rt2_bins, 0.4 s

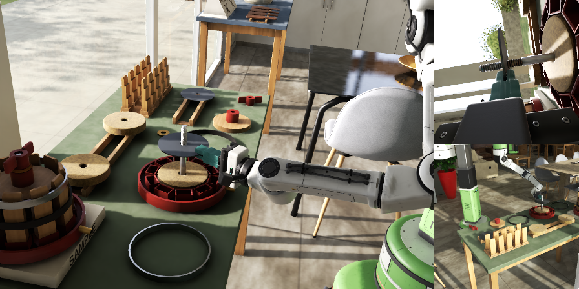R 787 -234 131, 41 -91 1, 0 -1 -100, 3. Base. Camera 1296 647 692, -47 -75 -47, -86 50 7

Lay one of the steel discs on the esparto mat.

0 128 128 87 138 133 128 255 128 128 128
